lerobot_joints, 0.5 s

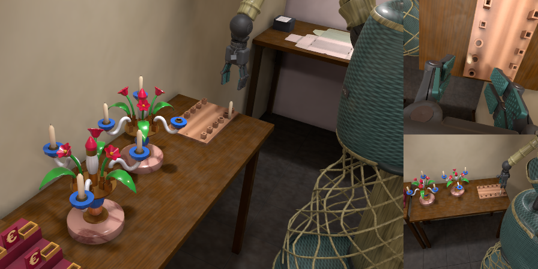R joints 150 35 9 132 -67 -38 -6, 538 -299 172, 0 0 -100, 84 -55 0, 63. Torso joints 664. Base. Camera 726 1263 885, -4 -85 -53, -100 0 8
{"j1.pos": 149.7, "j2.pos": 35.2, "j3.pos": 8.7, "j4.pos": 132.1, "j5.pos": -67.3, "j6.pos": -37.8, "j7.pos": -5.7, "grip.pos": 56, "t1.pos": 664.1, "forward.pos": 0.0, "left.pos": 0.0, "turn_left.pos": 0.0}

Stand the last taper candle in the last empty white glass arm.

{"j1.pos": 145.8, "j2.pos": 33.9, "j3.pos": 8.0, "j4.pos": 131.8, "j5.pos": -70.6, "j6.pos": -34.4, "j7.pos": -3.5, "grip.pos": 28, "t1.pos": 664.7, "forward.pos": 0.1, "left.pos": 0.0, "turn_left.pos": 0.0}
